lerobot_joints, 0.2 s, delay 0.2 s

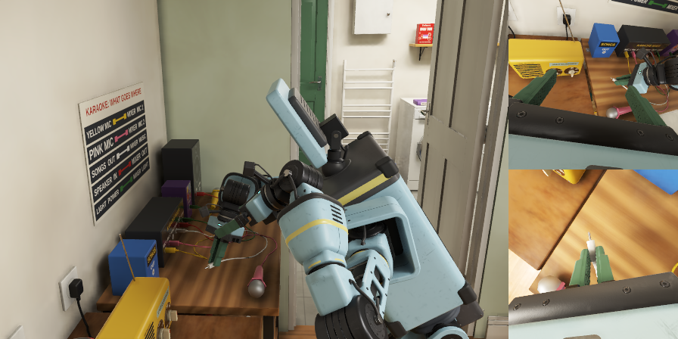R joints 111 11 -71 107 65 -89 42, 485 72 90, 29 33 -90, 74 -67 -1, 11. L joints 106 77 -19 141 96 -84 -133, 401 274 310, 73 -34 -59, -36 -93 9, 110. Torso joints 307. Base. Camera 279 1220 725, 7 -95 -29, -100 -7 -1
{"right_j1.pos": 111.3, "right_j2.pos": 11.4, "right_j3.pos": -71.0, "right_j4.pos": 106.8, "right_j5.pos": 65.3, "right_j6.pos": -89.4, "right_j7.pos": 41.6, "right_grip.pos": 10, "left_j1.pos": 105.7, "left_j2.pos": 77.3, "left_j3.pos": -18.6, "left_j4.pos": 141.0, "left_j5.pos": 96.2, "left_j6.pos": -84.5, "left_j7.pos": -133.4, "left_grip.pos": 100, "t1.pos": 307.4, "forward.pos": 0.0, "left.pos": 0.0, "turn_left.pos": 0.0}

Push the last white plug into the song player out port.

{"right_j1.pos": 112.3, "right_j2.pos": 10.2, "right_j3.pos": -70.7, "right_j4.pos": 101.2, "right_j5.pos": 61.1, "right_j6.pos": -92.9, "right_j7.pos": 52.3, "right_grip.pos": 0, "left_j1.pos": 105.7, "left_j2.pos": 77.4, "left_j3.pos": -18.6, "left_j4.pos": 141.0, "left_j5.pos": 96.2, "left_j6.pos": -84.5, "left_j7.pos": -133.4, "left_grip.pos": 100, "t1.pos": 307.4, "forward.pos": 0.1, "left.pos": 0.0, "turn_left.pos": 0.0}
